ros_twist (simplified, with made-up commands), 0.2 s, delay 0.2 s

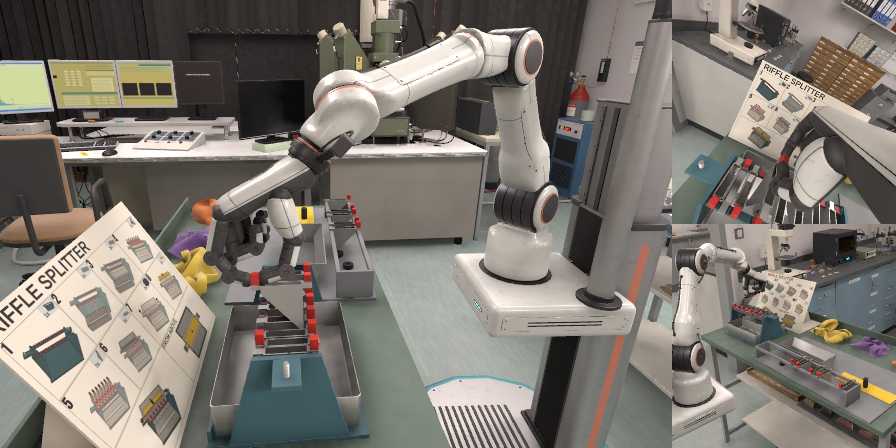R 650 404 204, 1 19 -98, 100 4 2, 0, tips 25 50 154, 26 78 156, 9 64 89, -14 61 80, -31 59 72. Base. Camera 555 970 509, -4 -94 -35, -100 4 1

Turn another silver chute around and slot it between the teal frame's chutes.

twist: {linear: {x: 0.000, y: 0.024, z: -0.014}, angular: {x: -0.25, y: -0.06, z: 0.00}}
gripper: {position: 0.000}
thumb: {thumb_x: 0.000, thumb_y: 0.000, thumb_z: 0.000}
index: {index_x: 0.000, index_y: 0.000, index_z: 0.000}
middle: {middle_x: 0.000, middle_y: 0.000, middle_z: 0.000}
ring: {ring_x: 0.000, ring_y: 0.000, ring_z: 0.000}
little: {little_x: 0.000, little_y: 0.000, little_z: 0.000}
cmd_vel: {linear: {x: 0.000, y: 0.000}, angular: {z: 0.00}}
